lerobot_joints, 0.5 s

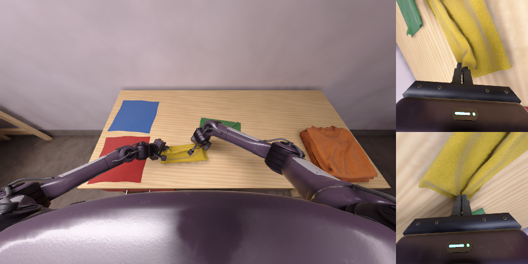R joints 43 14 -74 68 -53 -49 -28, 490 -15 841, 24 1 -97, 55 82 15, 2. L joints 17 53 -59 92 -18 -19 -37, 471 197 845, 47 -33 -82, -67 47 -57, 2. Torso joints 897. Base. Head 0 58. Camera 125 2 1594, 53 0 -85, 0 -100 0
{"right_j1.pos": 42.8, "right_j2.pos": 14.0, "right_j3.pos": -74.2, "right_j4.pos": 68.0, "right_j5.pos": -52.8, "right_j6.pos": -49.1, "right_j7.pos": -28.0, "right_grip.pos": 2, "left_j1.pos": 17.4, "left_j2.pos": 52.7, "left_j3.pos": -59.3, "left_j4.pos": 92.4, "left_j5.pos": -18.4, "left_j6.pos": -19.5, "left_j7.pos": -37.1, "left_grip.pos": 2, "t1.pos": 897.4, "forward.pos": 0.0, "left.pos": 0.0, "turn_left.pos": 0.0, "pan.pos": 0.0, "tilt.pos": 58.1}

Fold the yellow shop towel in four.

{"right_j1.pos": 41.9, "right_j2.pos": 18.0, "right_j3.pos": -74.4, "right_j4.pos": 81.2, "right_j5.pos": -57.1, "right_j6.pos": -56.5, "right_j7.pos": -19.4, "right_grip.pos": 0, "left_j1.pos": 15.7, "left_j2.pos": 62.0, "left_j3.pos": -59.1, "left_j4.pos": 102.6, "left_j5.pos": -18.5, "left_j6.pos": -16.0, "left_j7.pos": -40.8, "left_grip.pos": 4, "t1.pos": 896.1, "forward.pos": 0.2, "left.pos": -0.2, "turn_left.pos": 0.0, "pan.pos": 0.0, "tilt.pos": 58.1}
